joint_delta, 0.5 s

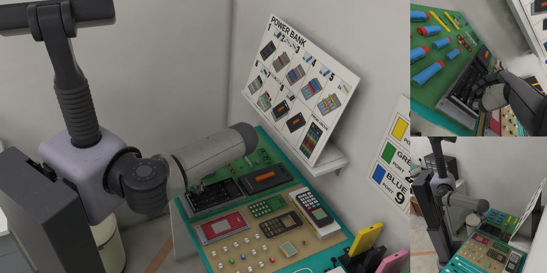R joints 91 20 47 130 45 96 -23, 340 -67 54, 3 -5 -100, 80 -59 5, 17, tips 13 25 104, 20 54 105, 5 54 105, -9 34 55. Torso joints 837. Base. Camera -285 -596 1052, 59 45 -67, 61 -79 0

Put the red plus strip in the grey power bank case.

R557538511297521290257501t500500500i500500500m500500500r500500500 T498 B500500500
